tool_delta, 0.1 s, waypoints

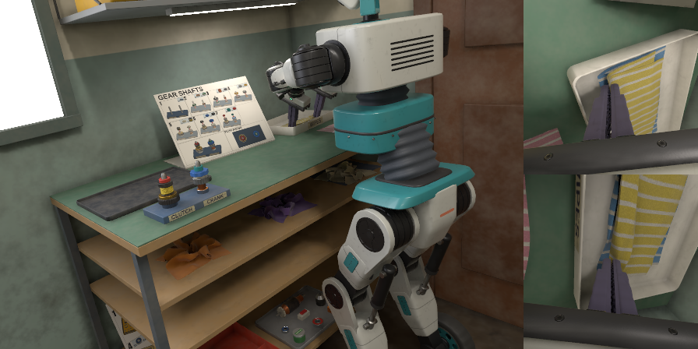R 204 392 1956, -23 90 37, -69 -42 58, 2. L 79 394 1804, -14 87 47, -69 -42 58, 3. Base. Camera 429, -4 31 95, 99 14 0

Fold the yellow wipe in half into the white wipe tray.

R500498499499500500498 L500499498499500500503 B500500500
